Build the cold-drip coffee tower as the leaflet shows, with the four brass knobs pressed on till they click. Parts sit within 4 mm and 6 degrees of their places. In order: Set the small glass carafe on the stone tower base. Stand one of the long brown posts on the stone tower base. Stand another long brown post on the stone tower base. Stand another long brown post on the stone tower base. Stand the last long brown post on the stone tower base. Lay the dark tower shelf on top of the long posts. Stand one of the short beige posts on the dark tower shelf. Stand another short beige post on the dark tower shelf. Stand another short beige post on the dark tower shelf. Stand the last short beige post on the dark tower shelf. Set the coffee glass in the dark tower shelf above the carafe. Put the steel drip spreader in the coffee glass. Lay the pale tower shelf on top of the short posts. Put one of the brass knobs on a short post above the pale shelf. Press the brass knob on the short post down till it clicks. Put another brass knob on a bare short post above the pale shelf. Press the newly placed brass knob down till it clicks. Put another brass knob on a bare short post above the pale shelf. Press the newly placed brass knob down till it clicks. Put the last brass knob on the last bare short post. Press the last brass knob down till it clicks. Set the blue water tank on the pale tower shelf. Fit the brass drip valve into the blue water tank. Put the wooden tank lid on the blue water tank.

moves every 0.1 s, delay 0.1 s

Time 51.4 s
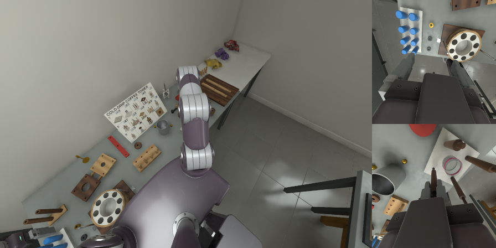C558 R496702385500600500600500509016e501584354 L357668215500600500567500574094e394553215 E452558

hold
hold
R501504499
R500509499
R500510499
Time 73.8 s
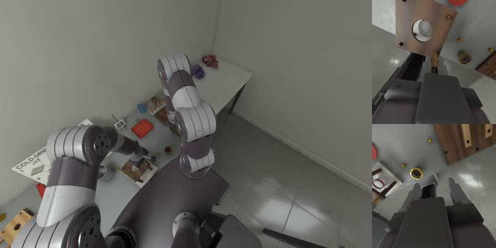C558 R482683350499600500583501556070e490560331 L438691300500600499542501591017e440568276 E452558

L500501498
hold
hold
L500501498500500500513
hold
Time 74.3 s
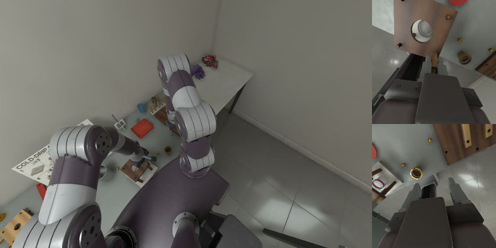C558 R482683350499600500583501556070e490560332 L438692300499600500542501591017e440569277 E452558

hold
hold
L500492498500499500500
L500480498500498500500
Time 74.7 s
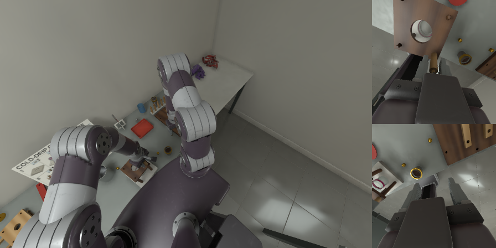C558 R482683350499600500583501556070e490560331 L438692299499600499542501591030e440570277 E452558

L500467498500496500500
L501458499500495500500
L498459497500496500500
L494468494500497500500
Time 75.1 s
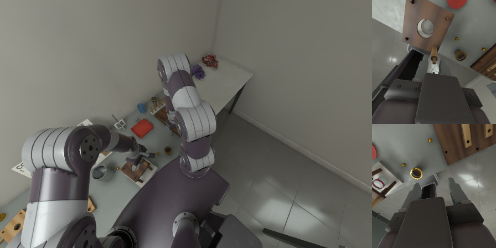C558 R482683350499600500583501556070e490560331 L438678299499600500537500593030e441560270 E452558

L484480488500496500500
L473491481500496500500
L463500473499495500503
L457507467499494500500
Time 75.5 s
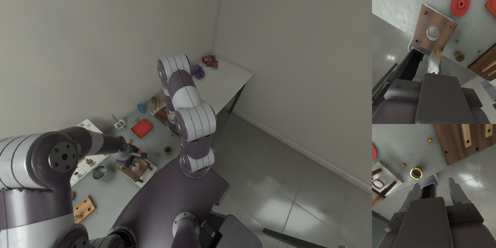C558 R481683350499600500583501556070e490560331 L430671294500600500532500595030e437553263 E452558

L454510465500494500500
L453513465500494501500
L453515465500494501500
L454516465500494501500
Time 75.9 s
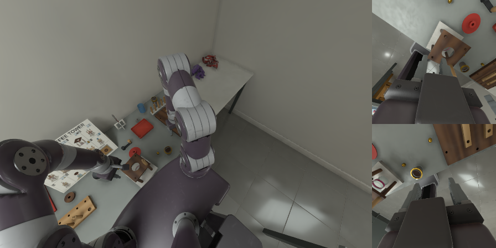C558 R482683350499600500583501556070e490560332 L411676280501600500524500597033e425554259 E452558

L454516465500494501503
L454517465499494501500
L454518466499494502500
L454519466499493502500
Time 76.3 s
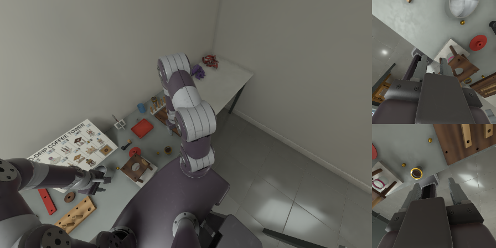C558 R482683350499600500583501556070e490560332 L393683267501600500515500599036e409559253 E452558

L455519466500493501500
L455519465500494501500
L455520466500494501503
L455521466499494501500
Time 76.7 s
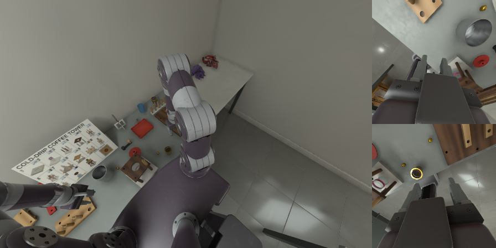C558 R482683350499600500583501556070e490560332 L374691253501600500506500600036e394567245 E452558

L455522467499494501500
L456523467499494501500
L458522469500494502500
L462522471500494502500
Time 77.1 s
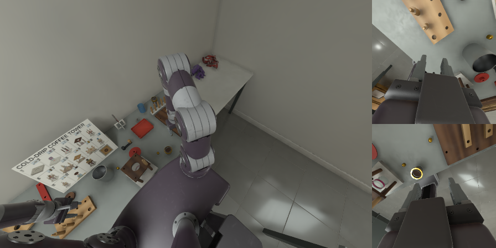C558 R482682350499600500583501556070e491560332 L356700241501600500498500600039e382577235 E452558

L469519476500495501500
L478515482499497501500
L487509490499498501500
L495504496
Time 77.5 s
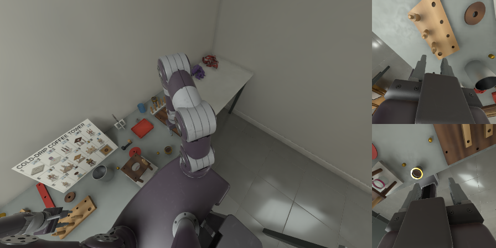C558 R482682350499600500583501556070e491560332 L345708232501600500492500600039e375588228 E452558

hold
hold
hold
hold
L500510500
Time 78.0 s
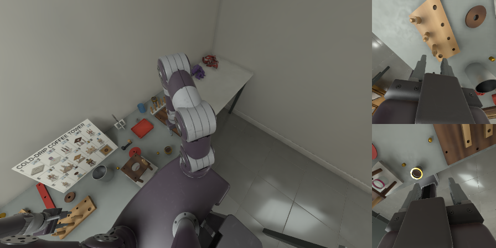C558 R482682350499600500583501556070e491560332 L344708231500600500491500600039e375589227 E452558

L500521501
L501527501
L501527500500501501500
L501527500
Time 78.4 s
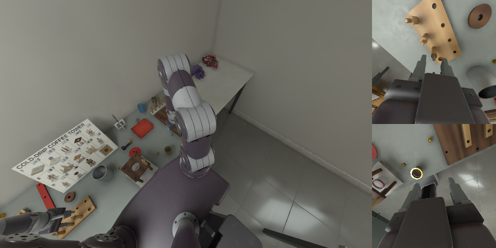C558 R482682350499600500583501556070e491560332 L343716232500600500491500600039e373596227 E452558

L502526500
L501523500
L501518499
L500510499
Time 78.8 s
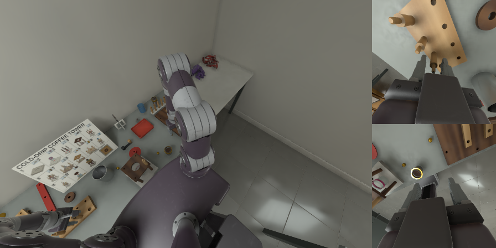C558 R482682350499600500583501556070e491560332 L343727232500600500492500600039e372606228 E452558

hold
L501499500
L502499500500500500461
hold
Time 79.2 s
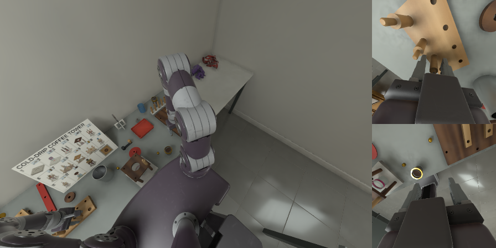C558 R482682350499600500583501556070e491560332 L343730232499600500492500600039e372609228 E452558

hold
hold
L500497500
L500487500
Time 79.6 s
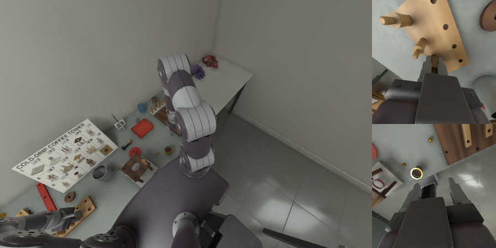C558 R482682350499600500583501556070e491560332 L343730232500600500492500600017e371609228 E452558

L502476501
L507470505
L513470512
L521471522
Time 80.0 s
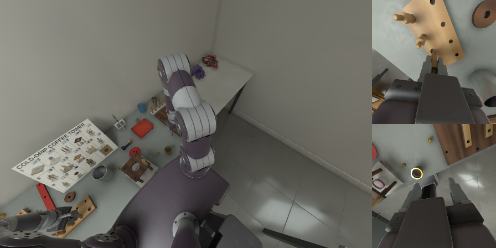C558 R482682350499600500583501556070e491560332 L345720233499600500492500600017e373601228 E452558

L528472530
L533472535
L535473536
L536474537
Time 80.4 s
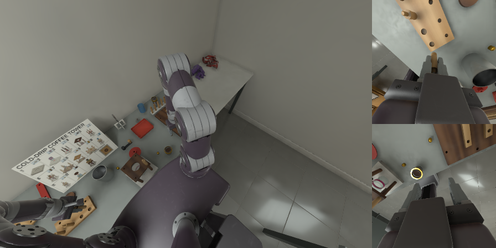C558 R482683350499600500583501556070e491560332 L356709246499600499492501600017e379588237 E452558

L536474537
L536475538
Re500500499 L536476538e525477528
L537477538
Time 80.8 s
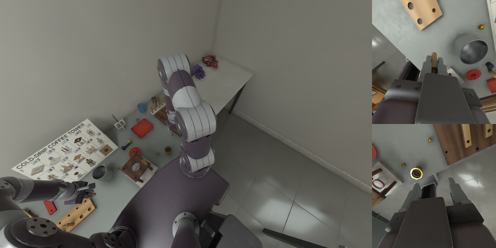C558 R482683350499600500583501556070e490560332 L370699261499600499492501600017e389577248 E452558

L537478539
L537479539
L537478539
L537479539
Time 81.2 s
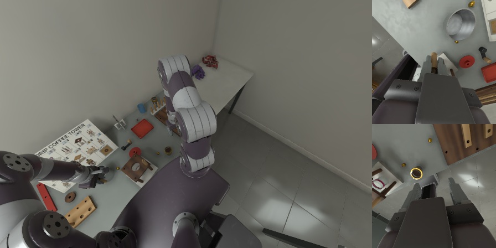C558 R482683350499600500583501556070e490561331 L385690277499600499492501600017e401569259 E452558

L537480539501500499500
L537481539
L538482540
L538484540
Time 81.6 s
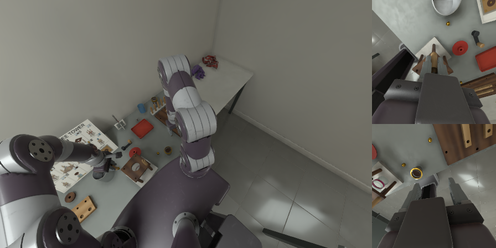C558 R482683350499600500583501556070e490561331 L400682293499600499492501600017e415564265 E452558

L537486539
L533491534
L528496529
L519504519
